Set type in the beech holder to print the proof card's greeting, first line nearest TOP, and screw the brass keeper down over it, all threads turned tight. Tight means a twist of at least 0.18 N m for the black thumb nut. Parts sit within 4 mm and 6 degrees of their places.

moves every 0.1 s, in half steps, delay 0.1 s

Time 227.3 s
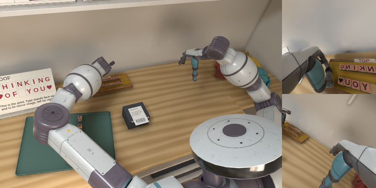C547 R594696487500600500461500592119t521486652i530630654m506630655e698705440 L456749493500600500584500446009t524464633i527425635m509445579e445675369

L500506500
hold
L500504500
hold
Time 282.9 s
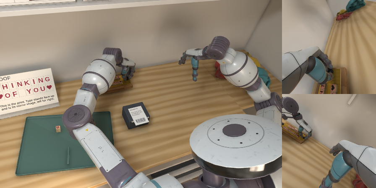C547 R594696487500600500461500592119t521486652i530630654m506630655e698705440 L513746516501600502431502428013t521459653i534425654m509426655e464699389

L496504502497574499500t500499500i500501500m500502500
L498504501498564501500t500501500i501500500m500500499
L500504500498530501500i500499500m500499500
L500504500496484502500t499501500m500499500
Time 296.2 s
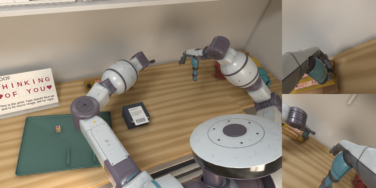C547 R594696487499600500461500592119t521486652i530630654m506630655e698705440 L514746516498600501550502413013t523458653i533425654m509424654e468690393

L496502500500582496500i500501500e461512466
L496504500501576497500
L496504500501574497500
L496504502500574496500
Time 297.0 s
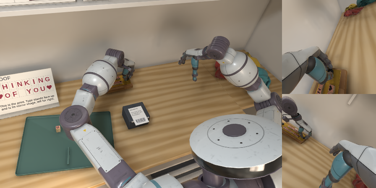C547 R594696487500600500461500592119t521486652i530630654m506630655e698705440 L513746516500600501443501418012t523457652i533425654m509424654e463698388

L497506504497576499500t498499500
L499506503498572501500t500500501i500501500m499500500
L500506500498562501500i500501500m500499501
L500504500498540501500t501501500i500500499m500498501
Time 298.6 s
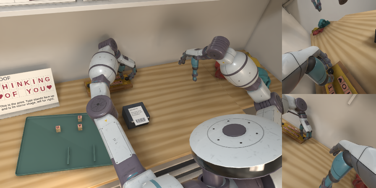C547 R594696487500600500461500592119t521486652i530630654m506630655e698705440 L513746517501600500403501474028t522466653i534418654m510418655e486697404

L500476500
L496470497500494500500
L491470495500484500500
L475480490500464500500
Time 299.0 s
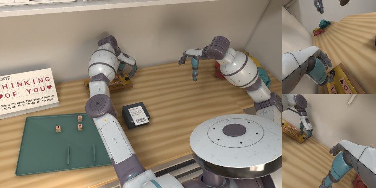C547 R594696487500600500461500592119t521486652i530630654m506630655e698705440 L512740516501600500404501471028t522466654i534418654m510418655e485695403

L463492485499444498500e398514434
L451502477499428498500e384510419
L446500476500420500500e390498414
L446500476500416500500e406492417
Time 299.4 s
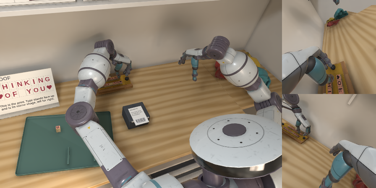C547 R594696487499600500461500592119t521486652i530630654m506630655e698705440 L504739513500600499424500435028t522466654i534418654m509418655e468696392

L448500477502418499500e422480429
L449502478502420499500e439480441
L449502478502420499500e454486452
L447500479501420502500
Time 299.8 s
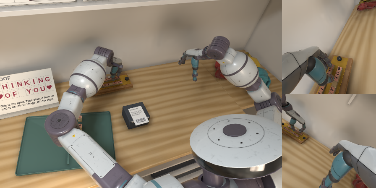C547 R594696487499600500461500592119t521486652i530630654m506630655e698705440 L493739508501600499473499404028t522466654i534418654m509418655e451693377

L444500477501416502500
L443500475501412502500
L441500476499408503500e500480500
L439500476500406504500e512480514
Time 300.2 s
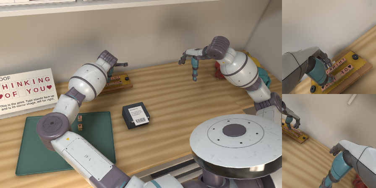C547 R594696487500600500461500592119t521486652i530630654m506630655e698705440 L482739503501600500534500406028t522466654i534418654m509418655e446691371

L437500476500404504500e518484522
L437502476497404504500e528490533
L438502475497404504500e536494540
L441500476498406505500e540496545
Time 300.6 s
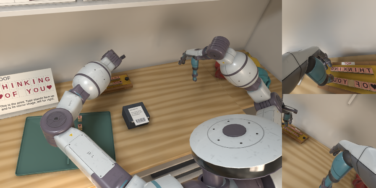C547 R594696487500600500461500592119t521486652i530630654m506630655e698705440 L469739498501600500585499448028t522466654i534418654m509418655e449688374

L449500478498418505500e540500540
L458500483497434504500e536502536
L472502489497456504500
L486508494496476502500
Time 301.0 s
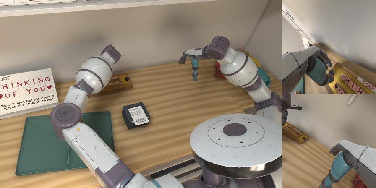C547 R594696487500600500461500592119t521486652i530630654m506630655e698704440 L459739494499600501600501500028t522466654i534418654m509418655e455688381

L495506498
L499502498
hold
hold
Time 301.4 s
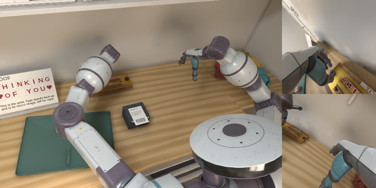C547 R594696487500600500461500592119t521486652i530630654m506630655e698705440 L458740493499600500600501506028t522466654i534418654m509418655e457689383

hold
L503508501
L503514501501500502500
L502520499
L500520500
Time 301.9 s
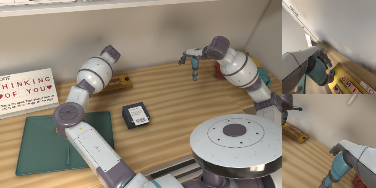C547 R594696487500600500461500592119t521486652i530630654m506630655e698705440 L458741493498600500600502506028t522466654i534418654m509418655e457689383

L500520500
L500516500
L500512500
L500508500
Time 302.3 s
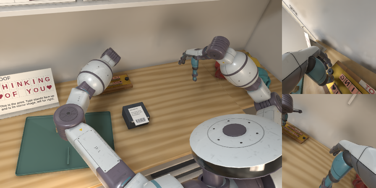C547 R594696487500600500461500592119t521486652i530630654m506630655e698705440 L458745493498600500600502506028t522466654i534418654m509418655e457691383

hold
L500502500
Lt500497500m500502500
L500502500t500494500i500504501m500505500
Lt500494500m500505500
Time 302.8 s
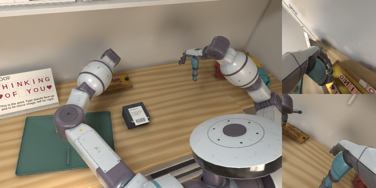C547 R594696487500600500461500592119t521486652i530630654m506630655e698705440 L458746493498600500600502506028t522466654i534418654m509418655e457692383

Lt500495500i500505500m500505500
Lt500499499i500502499m500501499
Lt500496499i500503499m499502499
Lt500492498i499504499m499503499
L500502500t501490498i499505499m499504499
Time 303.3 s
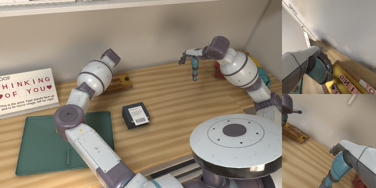C547 R594696487500600500461500592119t521486652i530630654m506630655e698705440 L458746493498600500600502506019t522461653i534421655m509422654e457692383

hold
Lt501491497i499506498m500505498
hold
hold
Lt501491498
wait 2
L500500500500524500500e479492479
L499500498500550500500
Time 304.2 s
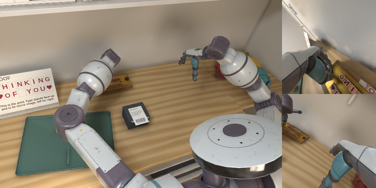C547 R594696487500600500461500592119t521486652i530630654m506630655e698705440 L458747493498600500600502505016t521460653i534422654m509424654e457692383

L496500497500580500500
L496500497499602498500e424494410
L496500497501614497500
L496500497501614497500e435500409
